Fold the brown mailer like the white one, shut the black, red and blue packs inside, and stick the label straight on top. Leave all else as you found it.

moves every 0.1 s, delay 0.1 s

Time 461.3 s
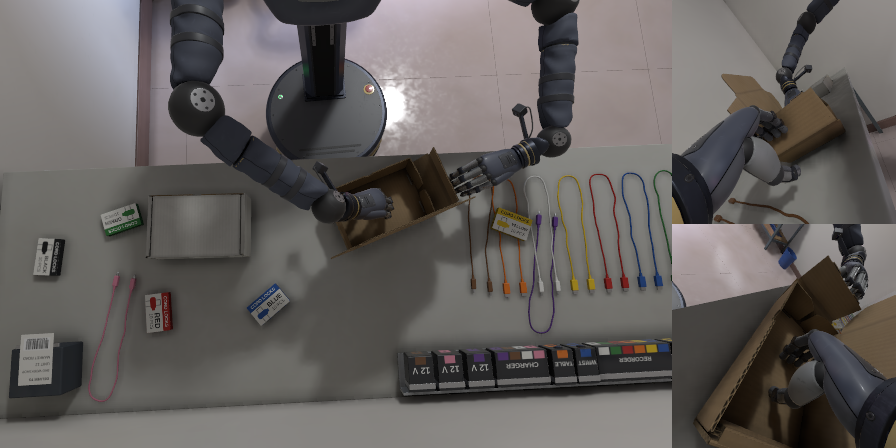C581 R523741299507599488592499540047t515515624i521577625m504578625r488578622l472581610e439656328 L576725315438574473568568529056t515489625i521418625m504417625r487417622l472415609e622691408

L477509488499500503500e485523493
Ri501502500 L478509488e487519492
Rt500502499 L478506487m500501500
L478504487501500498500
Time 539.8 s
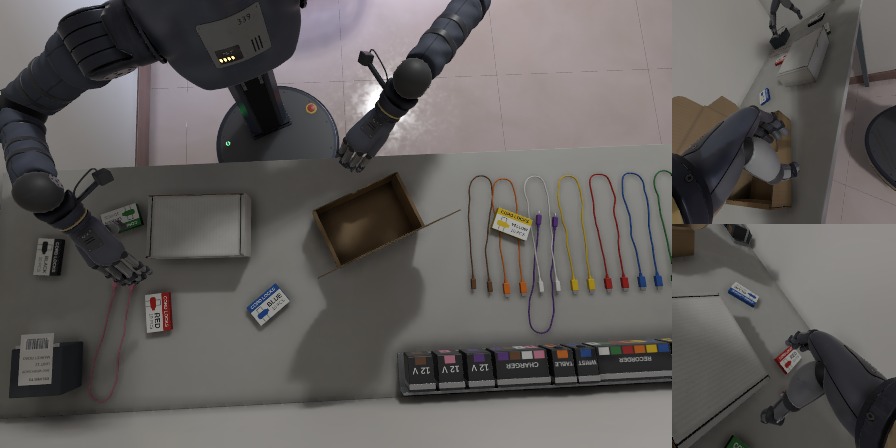C581 R382710269503600497549495413096t515490622i521606623m504610622r488614618l472609599e326698350 L512710329493599493571510570046t515484624i521423625m504423625r487422622l473420609e578674413

R444505498501513501500
R444504498501513501500l500500499
R444504498501513501500t500499499l500499500
R445503497501513501500
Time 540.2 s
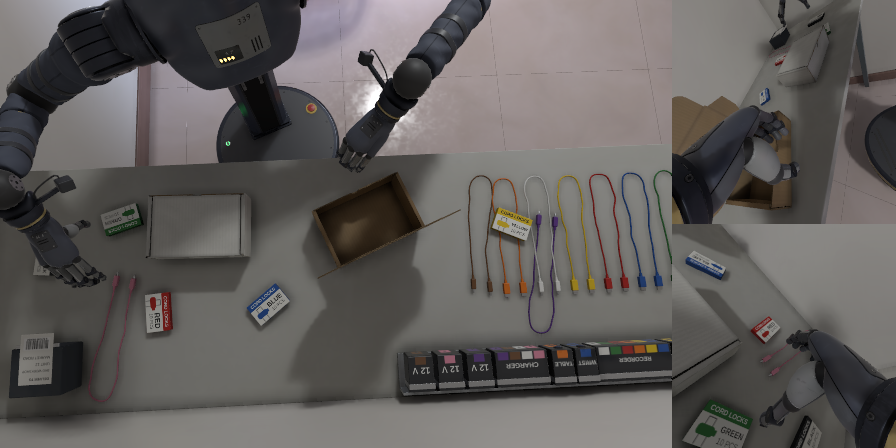C581 R355711268502600497529497404096t515481620i521612620m504613621r488614618l472610598e328701358 L512710329493599493571510570046t515484624i521423625m504423625r487422622l473420609e578674413

R445504498502513501500
R445504498502512501500
R445504497501512501500l500500501
R445504497501513501500
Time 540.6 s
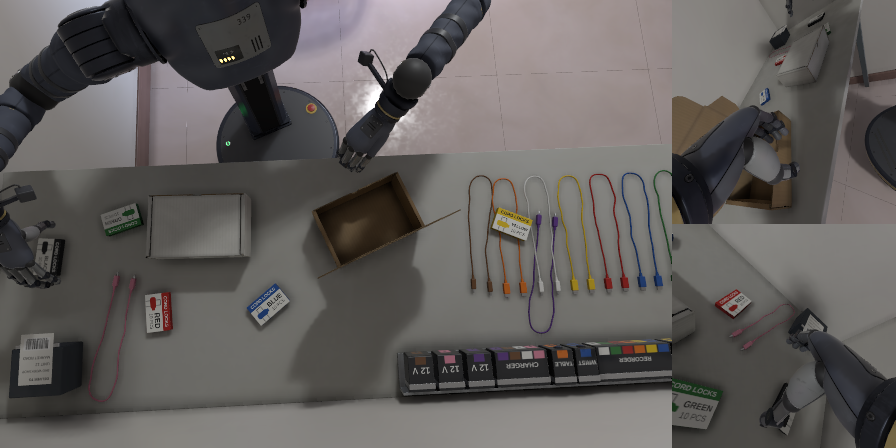C581 R334713267501600499513499401096t515481619i521612620m504613621r488614618l472610598e328701361 L512710329493599493571510570046t515484624i521423625m504423625r487422622l473420609e578674413

R448506498501513501500
R458519498500510501500
R471530498500507501500e503504506
R486524499
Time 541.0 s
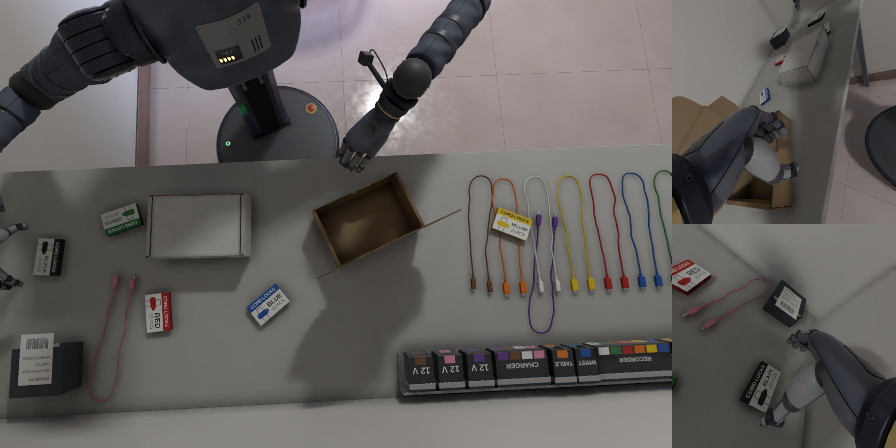C581 R316720266501600500498500400096t515481619i521612620m504613621r488614618l472610598e329702362 L512710329493599493571510570046t515484624i521423625m504423625r487422622l473420609e578674413

R496509500500501501500l500501499
hold
hold
Rl499502498
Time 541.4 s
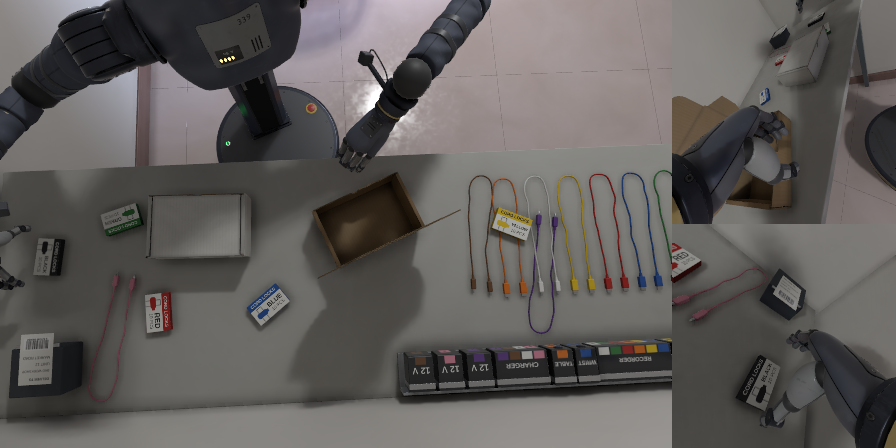C581 R315722266500600500497500400096t515481619i521612620m504613621r488614618l473609599e329702362 L512710329493599493571510570046t515484624i521423625m504423625r487422622l473420609e578674413

R500504500t500504502i500497502m500497502r500496502l499498501
R502522500t500503501i500499500m500499500
R504540500t500507502i500497501m500498500r500497502
R503545501t499500500i500499500m500501500
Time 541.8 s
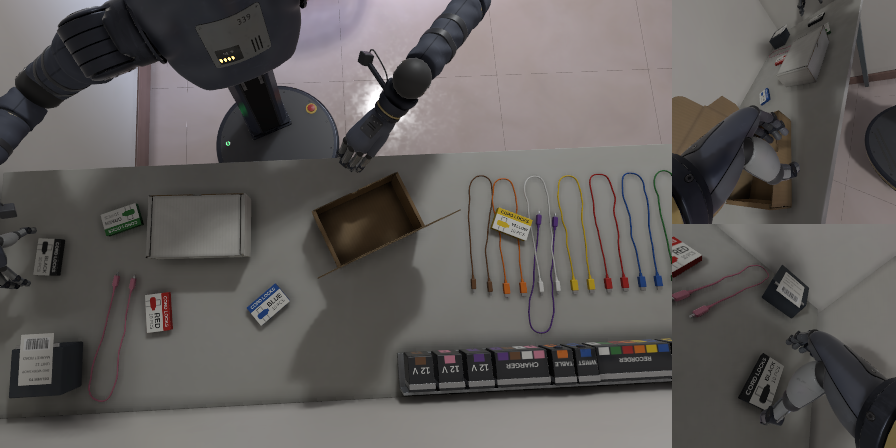C581 R316734266500600500497500400096t516486621i521610621m504611622r488610620l473604602e331705364 L512710329493599493571510570046t515484624i521423625m504423625r487422622l473420609e578674413

R501538500t500502501i500498501m500499501
R500522500t500505502i500496502m500498501
Rt500509502i500495502m500497501
R501500500t500498499i500503499m500501500
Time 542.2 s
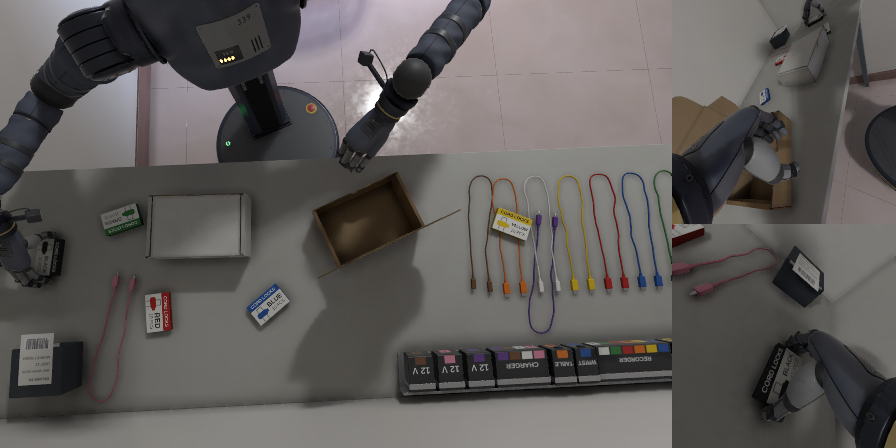C581 R316742266500600500497500400096t515492623i521606623m504609623r488610620l473604602e334708365 L512710329493599493571510570046t515484624i521423625m504423625r487422622l473420609e578674413

Rt500499500i500502499m500499500r500496502l499500500
Rt500495500i500501501m500498502r500497502l499496502
Rt500506502i500491503m500489502r500489501l500495503
Rt500508502i500490503r500489500l500496502
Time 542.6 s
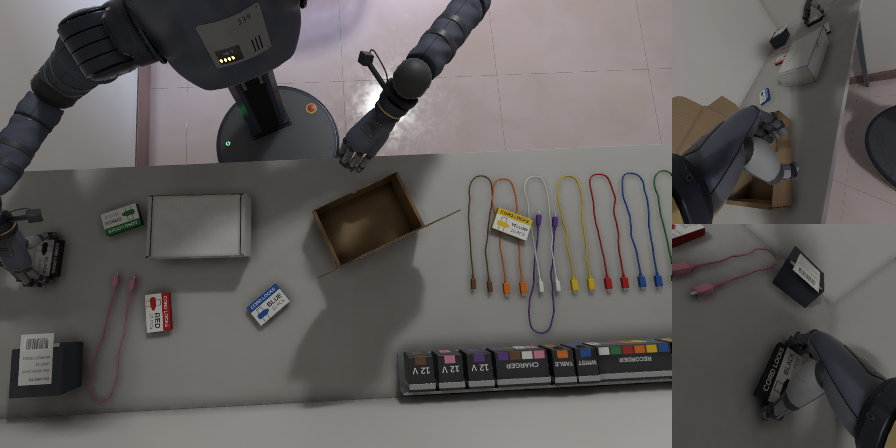C581 R316742266500600500497500400096t515488623i521606624m504606625r488605622l473598606e334708365 L512710329493599493571510570046t515484624i521423625m504423625r487422622l473420609e578674413

Rt500509502i500490502m500490501r500496500
Rt500503501i500496501m500499501r499500500l500499501
Rt500508502r500499500l500498501
Rt500513502i500495501m500499500r500499500
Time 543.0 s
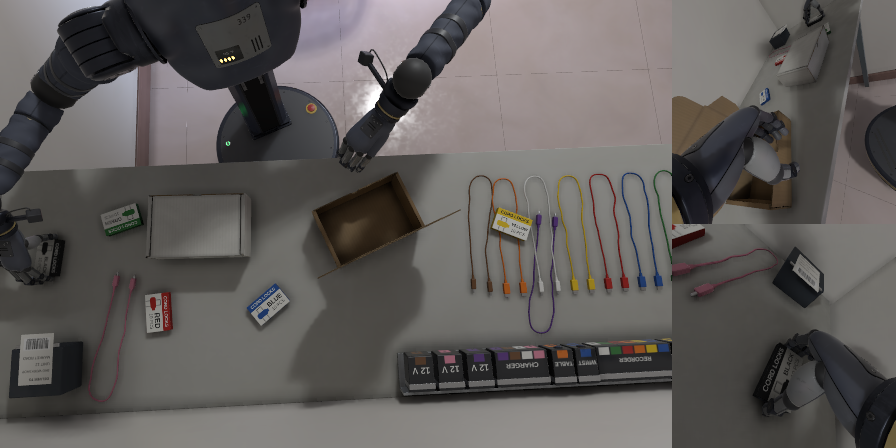C581 R316741266500600500497500400093t515492624i521600625m504600626r487600622l473596606e334708365 L512710329493599493571510570046t515484624i521423625m504423625r487422622l473420609e578674413

Rt500516502i500493501m500497500r500498500
Rt500514502i500492502
Rr500497501
Rr500496501
Rr500497501
hold
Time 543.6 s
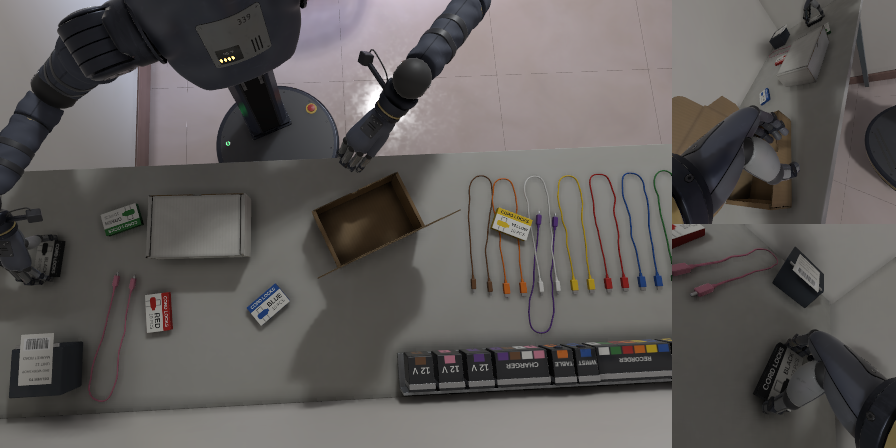C581 R316741266500600500497500400091t516495624i521600625m504600625r487600622l473595607e334708365 L512710329493599493571510570046t515484624i521423625m504423625r487422622l473420609e578674413

hold
R500484500 L505500500
R500466500 L510500500
R500452500 L513500501
R504448501500499500500 L513500502
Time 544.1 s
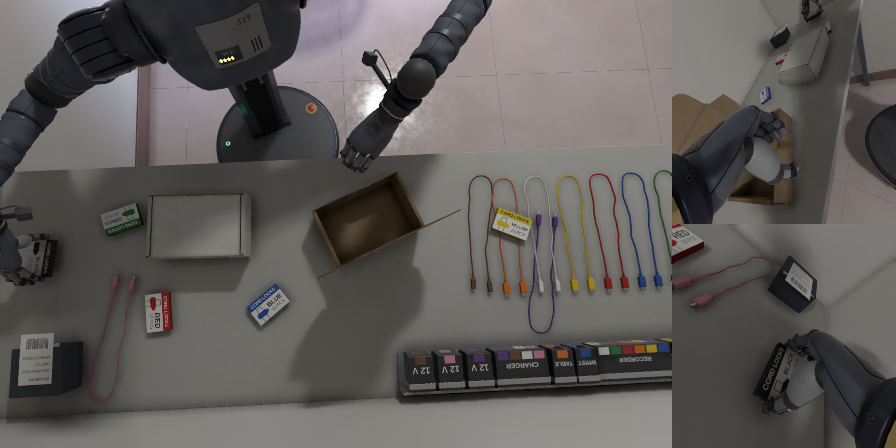C581 R316727266500600500497500400091t516495624i521600625m504600625r487600622l473595607e331705364 L516710329493599493571510570046t515484624i521423625m504423625r487422622l473420609e578672416

R517451502500495500500 L513500501
R531460504500491500500 L512501500
R544477505500487500500 L512501500
R552491506500485500500t498513501r500498500 L513500500
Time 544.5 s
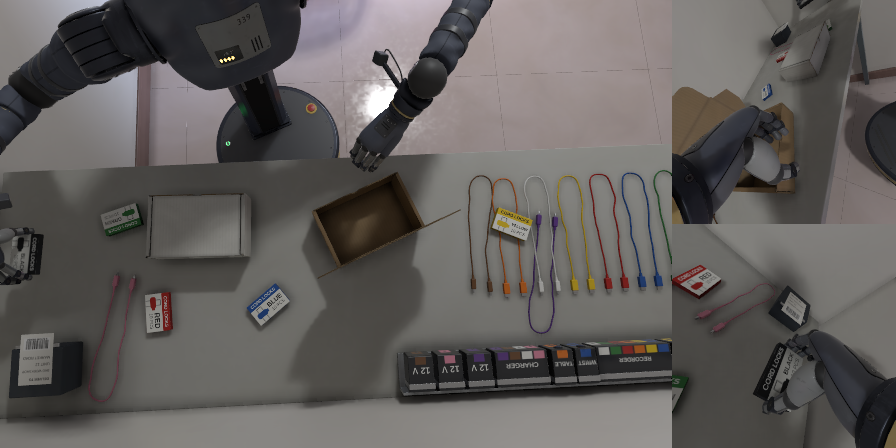C581 R328713267499600499509499400091t516495624i521600625m504600625r487600622l473595607e328701362 L521710329493599493571510570046t515484624i521423625m504423625r487422622l473420609e578670419

R556499507501484500500 L513500501
R556500507500484499500 L512500501
R556500506500484499500e499499497 L512500500
R556500506500484499500t501512502e497497494 L512500500
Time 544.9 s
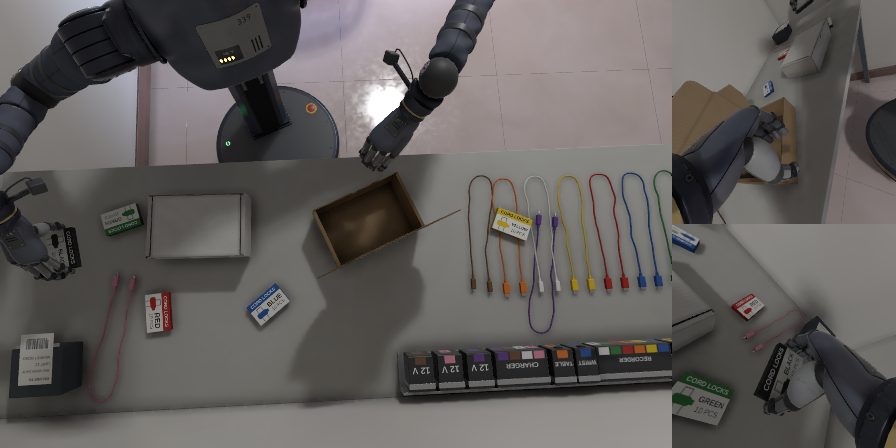C581 R352713270500600499532500405090t514495624i521600625m504600625r487600622l473595607e329702361 L526710330493599493571510570046t515484624i521423625m504423625r487422622l473420609e578667422

R556500507500484500500 L512501501
R556500507500484500500 L512501501
R556499507500484499500 L513500500
R555499506500484499500 L513500500
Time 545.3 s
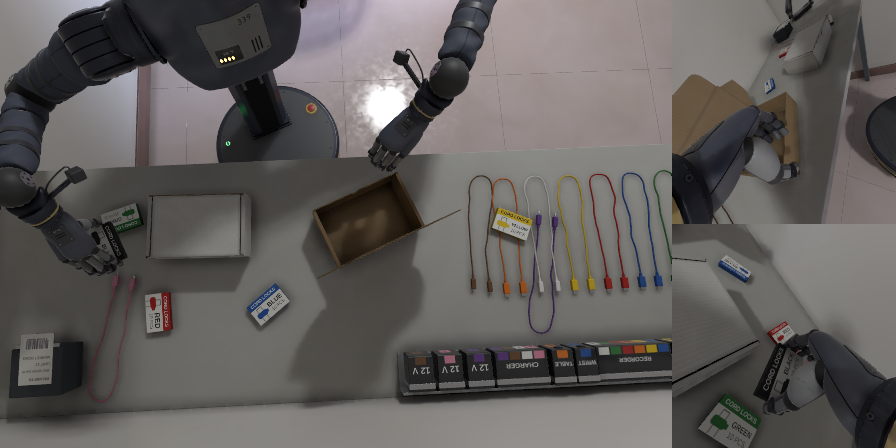C581 R376713273499600500554500416091t515495624i521600625m504600625r487600622l473595607e327700355 L531710330493599493571510570046t515484624i521423625m504423625r487422622l473420609e578666424

R555500506500484499500 L512500500
R556500506500484500500 L512500501501499500500
R556499506499484500500 L512500501
R555499506499485499500 L512500501
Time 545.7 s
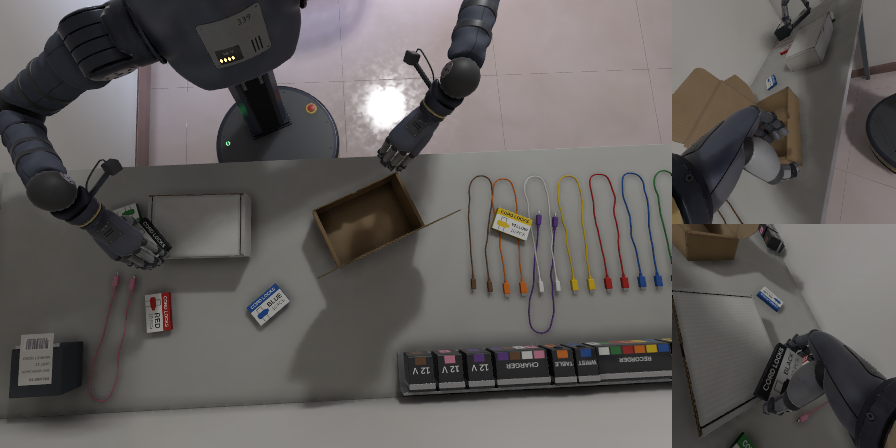C581 R402713277499600499574500433091t515495624i521600625m504600625r487600622l473595607e325693340 L537710330493600493570510570046t515484624i521423625m504423625r487422622l473420609e578664425

R548499505500487499500 L511501500
R542499504500488499500 L509501500
R538500504500489499500 L508500500
R535500504500490499500e517503469 L508500501
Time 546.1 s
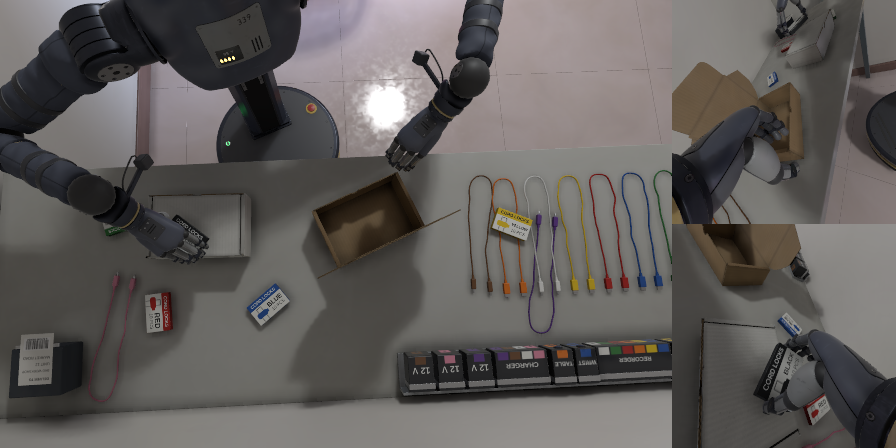C581 R418713279499600499584501445091t515495624i521600625m504600625r487600621l473595607e326681322 L541710330493600493570510571046t515484624i521423625m504423625r487422622l473420609e577664426

R535499503500491499500e527530474 L508500501
R537499503500490499500e534536474 L508500500500500499500
R543500504499488499500e542533471 L509500500
R551499505499485500500e551531467 L511500500
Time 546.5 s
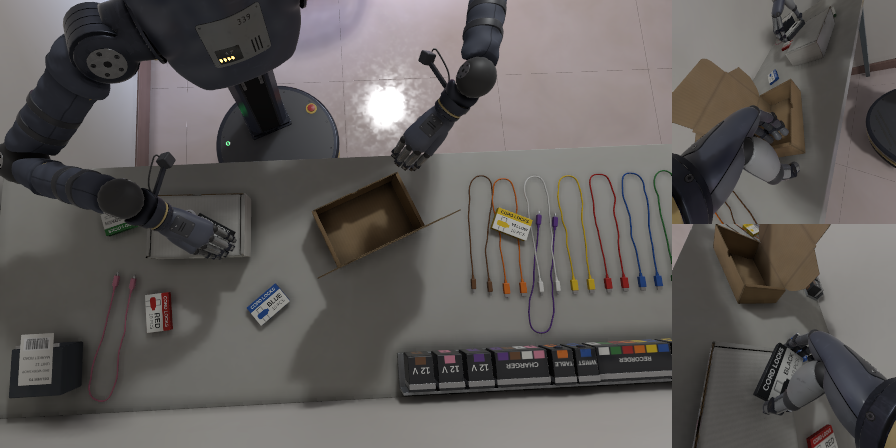C581 R434713281500600499591500459091t515495624i521600625m504600625r487600622l473595607e340694311 L544711330494600494570509571046t515484624i521423625m504423625r487422622l473420609e577663427

R556499507500484500500 L512500501
R556499507500484500500 L513501501
R556499507499484499500 L512501501
R555499507499484499500 L512500501
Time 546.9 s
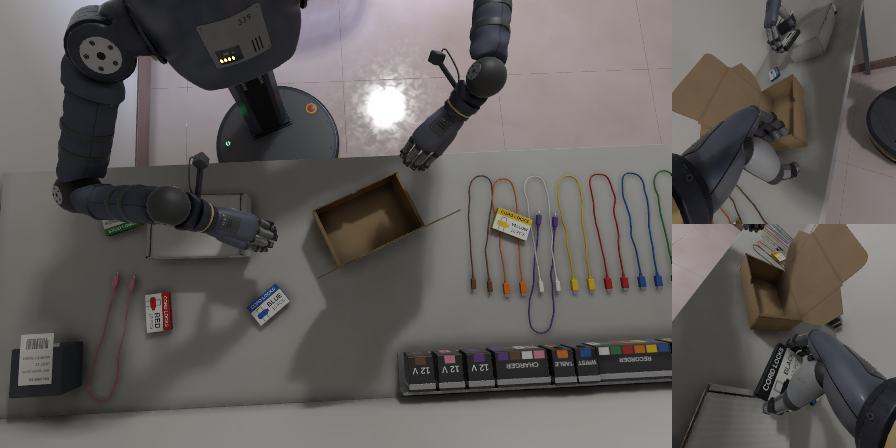C581 R461713284500600499599500485091t515495624i521600625m504600625r487600621l473595607e365703298 L550711331494600494570509571046t515484624i521423625m504423625r487422622l473420609e577662427

R555500507500484500500 L512500500
R556500507500484500500 L512500500
R556499507500485499500t501513502r500497501 L512500500
R555499507500485499500 L513500501
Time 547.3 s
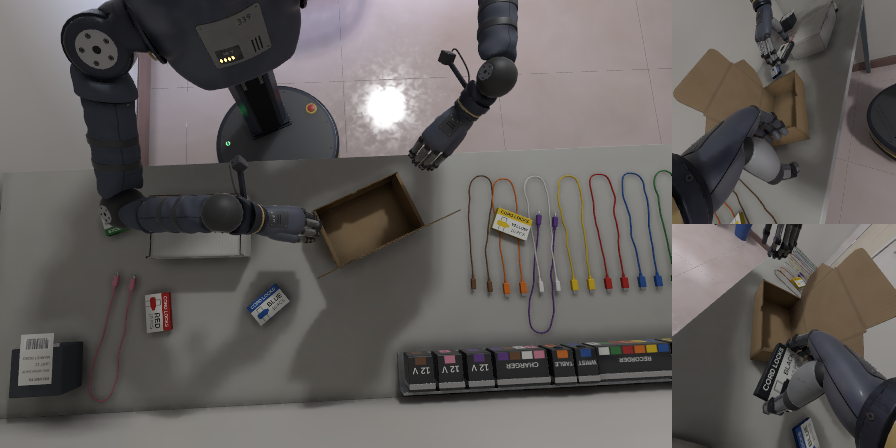C581 R485713287500600499600500508091t516495624i521600625m504600625r487600622l473595607e390703291 L556711331494600494570509571046t515484624i521423625m504423625r487422622l473420609e577662427

R555499507499484499500 L512500501
R555499507499484499500 L512500501
R555500507500484499500 L512500500
R554501507500485499500e550482501 L512500500
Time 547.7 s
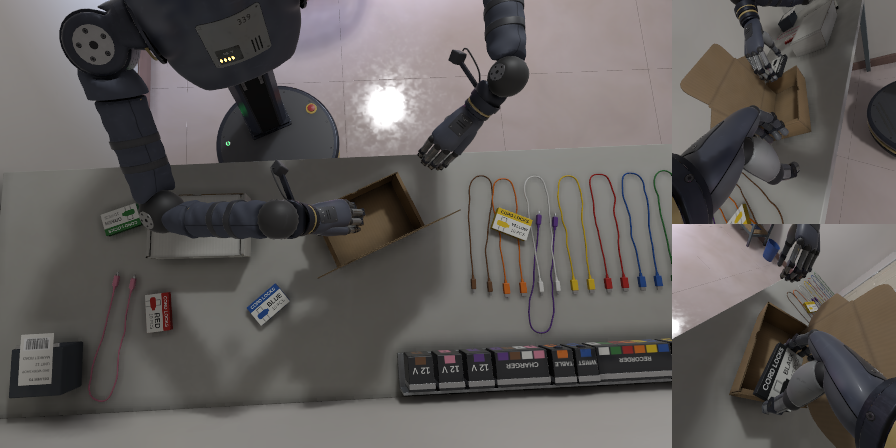C581 R505713290500600499596500529091t516495624i521600625m504600625r487599622l473595607e413698290 L560711331494600494570509571046t515484624i521423625m504423625r487422622l473420609e577662427

R546513506500487499500 L512500500
R535529504500490499500 L512500501
R520545502500495499500 L511500501
R507552500 L511500500
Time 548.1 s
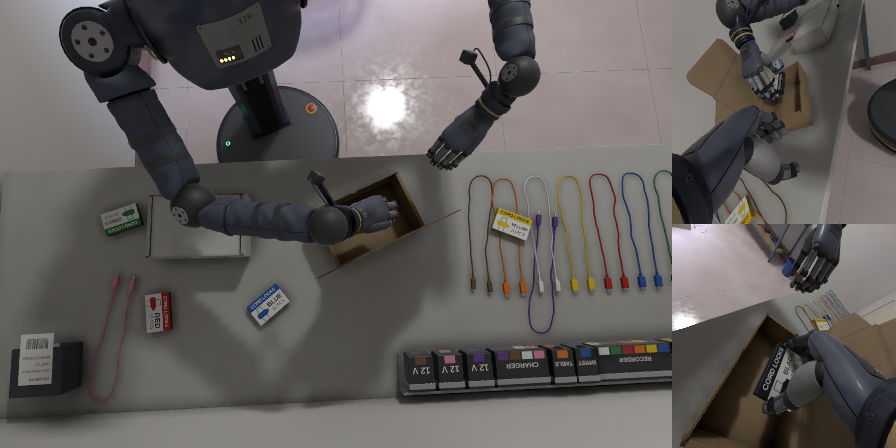C581 R522727292500600499590500543091t516495624i521600625m504600625r487599622l473595607e426697293 L566711331494600493570509571046t515484624i521423625m504423625r487422622l473420609e577663427

R499549499 L507500500
R498539499t499511502i500494501r501498500 L503499500
R499523500t500504501i500497501m500499500r500499500
R499509500t500499500i500501500m500501500r500501500 L500500500500499500500
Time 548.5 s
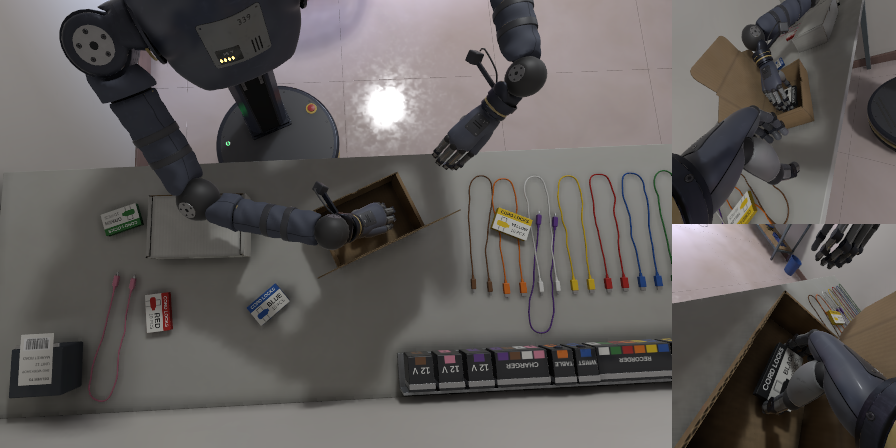C581 R521740292501600499590500543091t516494624i521600625m504600625r488600622l473595607e425703298 L567711331494600494570509571046t515484624i521423625m504423625r487422622l473420609e577663427

Rt500499500i500502500m500502500r500502500l500502499
Rt500498500i500503500m500503500r500503500l500503499
R500499500t500497499i500503499m500504500r500504500l500504498
Rt500493498i500506498m500506499r500507499l500509495
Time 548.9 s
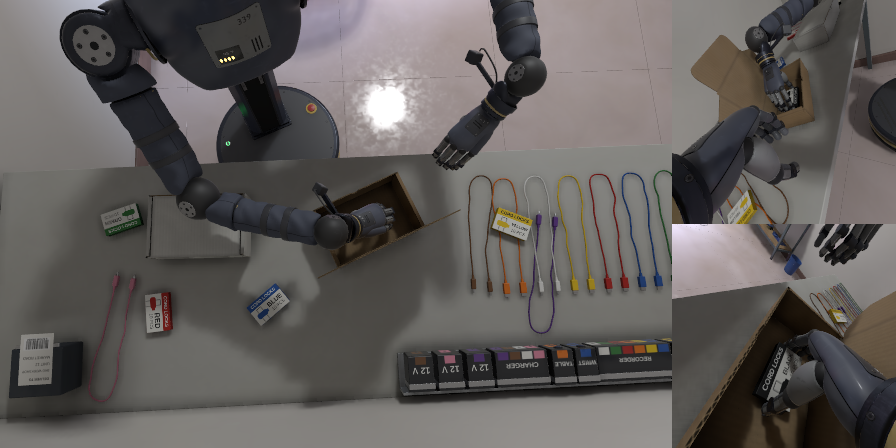C581 R521741292501600499590499543096t516491624i521604625m504603625r487603622l473598606e425703298 L567711331494600493570509571046t515484624i521423625m504423625r487422622l473420609e577663427

Rt500495498i500507497m500505499l499509495
Ri500505498
Rt499499499i500501499
hold
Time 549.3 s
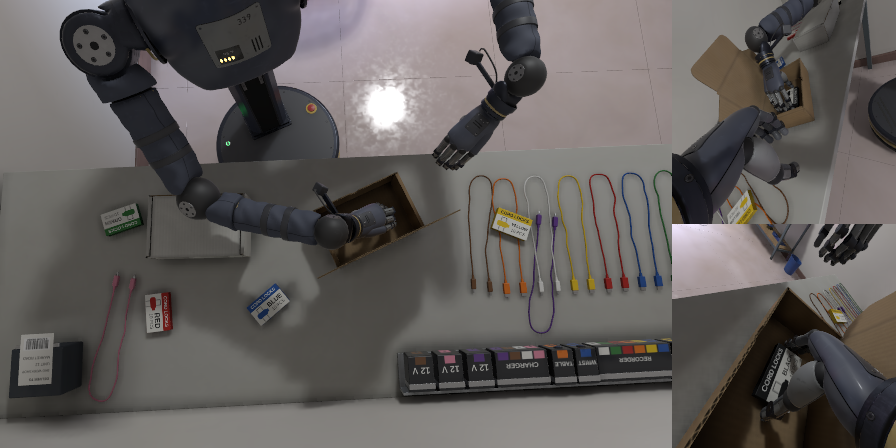C581 R521741292501600499590499543096t515486622i521605624m504608624r487608621l472606601e425703298 L567711331494600494570509571046t515484624i521423625m504423625r487422622l473420609e577663427

hold
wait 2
L499499501
hold
L500499501
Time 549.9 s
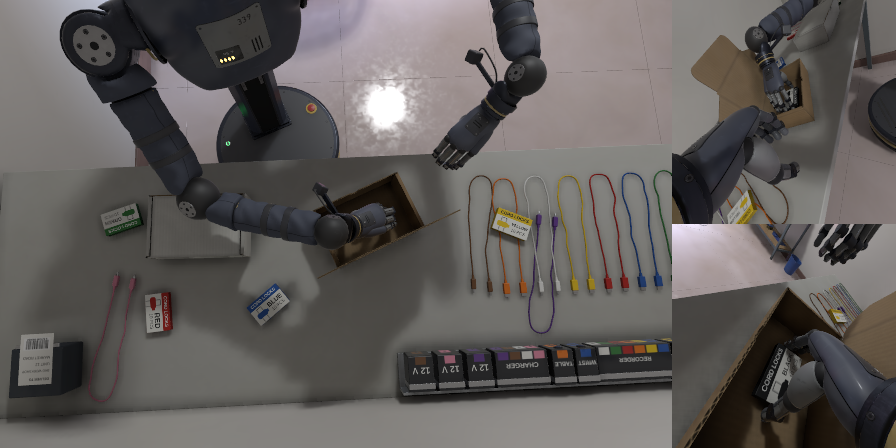C581 R521741292501600499590499543096t515486622i521604625m504608624r487608621l472606601e425703298 L567711332494600494570509571046t515484624i521423625m504423625r487422622l473420609e577662427

hold
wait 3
Rt500501501i500503499
Rm500499500l500499500
Rt500502501i500502499m500499501r500499500l500499501
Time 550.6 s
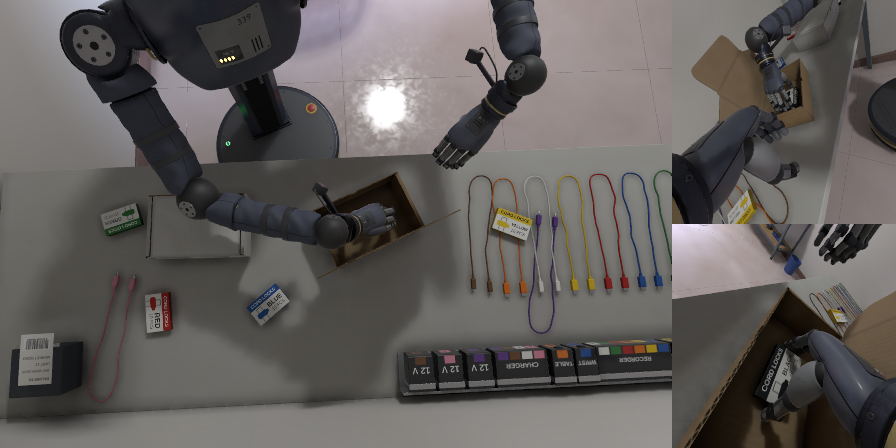C581 R521741292501600499590499543096t515486622i521605624m504608624r487608621l472606601e425703298 L567711332494600494570509571046t515484624i521423625m504423625r487422622l473420609e577662427

Rm500498501r500499501l500499501
Rl500498501
Rl500499501
hold
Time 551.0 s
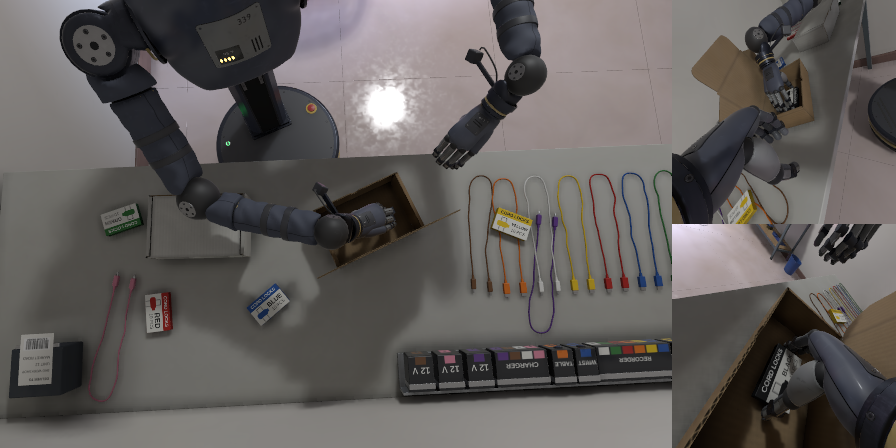C581 R521741292501600499590499543096t515488623i520602625m504606625r487607622l472603603e425703298 L567711332494600494570509571046t515484624i521423625m504423625r487422622l473420609e577662427

hold
hold
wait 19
R500477500
R499453500
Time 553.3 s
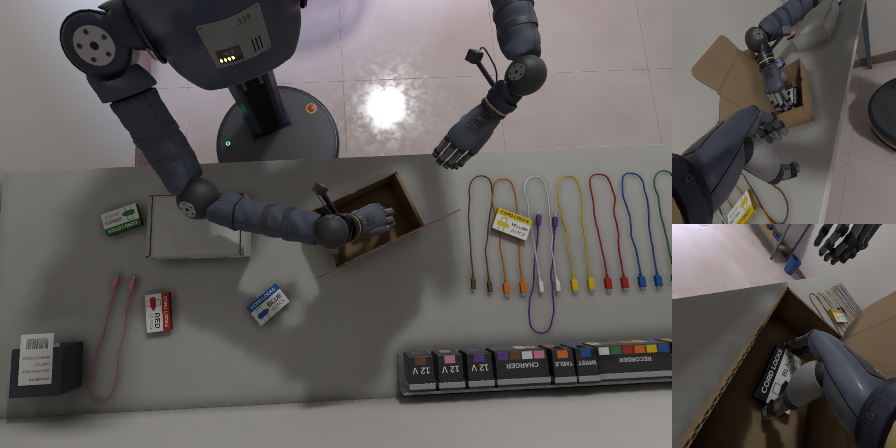C581 R521734292501600499590499543096t515488623i520602625m504606625r487607622l472604603e425702297 L567711332494600494570509571046t515484624i521423625m504423625r487422622l473420609e577662427

R498442499
R493447497t500509502i501499500m500496500r500495500l500497502
R478462490500501501500t500510502i501498500m500490500r500489500l500496502
R461480483500503501500m500495500
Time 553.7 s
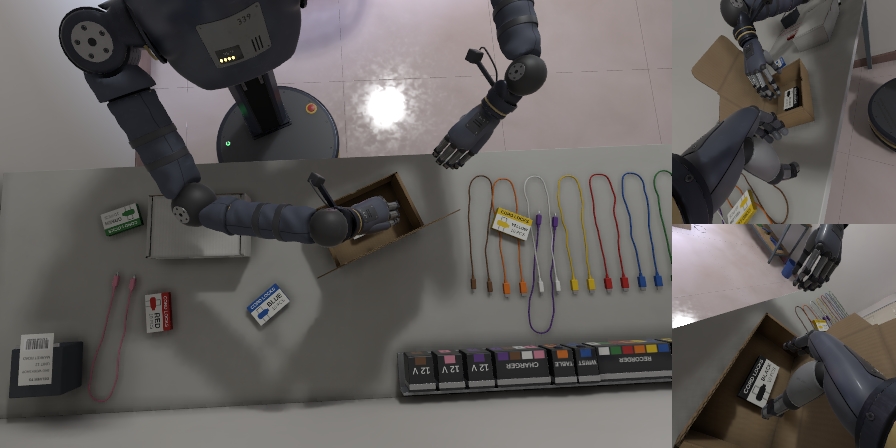C581 R517716290501600498591500542091t515494624i521598627m504602625r487602622l472601604e424695291 L568711332493600493570509571046t515484624i521423625m504423625r487422622l473420609e577662427

R450495479500503500500m500495500r500496500l500498501
R447501477500503500500m500497500r500499500l499500500
R448503477501504500500i500504498l500501500
R449503478501504500500t500501500i500507498m499500500l500497501
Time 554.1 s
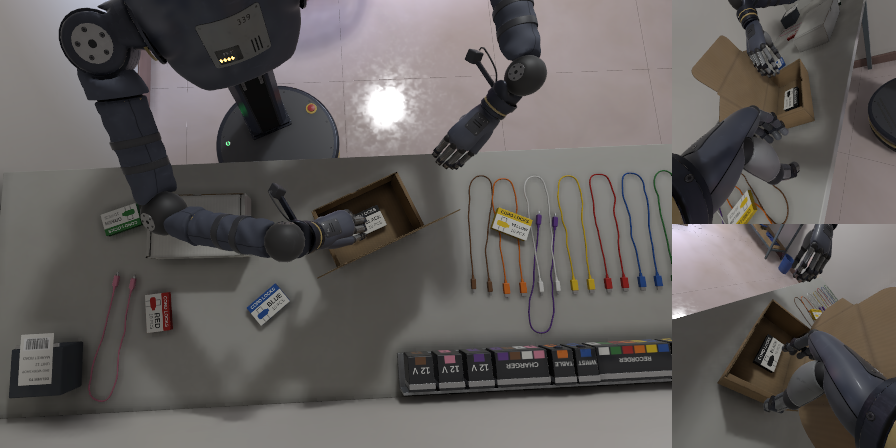C581 R493715279502600498593499536083t515498625i521595627m504596625r487597622l472600604e404698288 L567711332493600493570509571046t515484624i521423625m504423625r487422622l473420609e577662427

R449504478500503501500t500506501i500504499m500499500
R449503477500503501500t500500499i500503499l500499500
R449503477500504500500i500501499m500499500l500500501
R448503477500504500500t500497499i500502499
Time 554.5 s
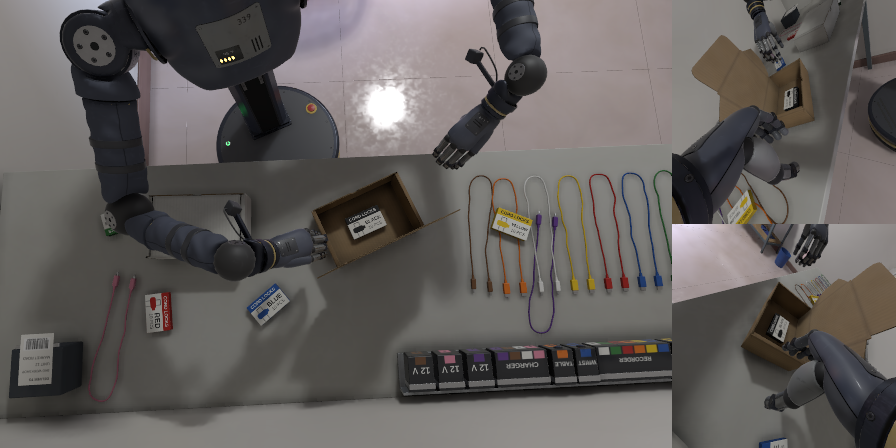C581 R471716269501600498595499532082t515499624i521595627m504596625r487597622l472598605e385699289 L567711332493600494570509571046t515484624i521423625m504423625r487422622l473420609e577662427

R449503478500503501500
R449503478501503501500i500504498l500501500
R449503478501504500500i500506498l500499500
R448503477500504500500t500504501i500507498m500499500l500499500
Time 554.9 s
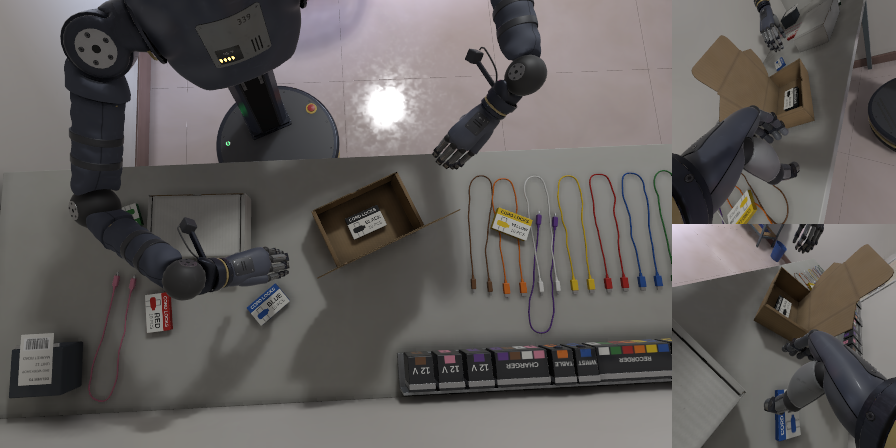C581 R449718260501600499596499526083t515498624i521596627m504596625r487597622l473596606e368697292 L567711332493600494570509571046t515484624i521423625m504423625r487422622l473420609e577662427

R448504477500504500500t501500500i500506498m501500500
R449504477500503501500t500499500i500503498e468487510
R449503477500503501500m500501500
R449502477500504500500
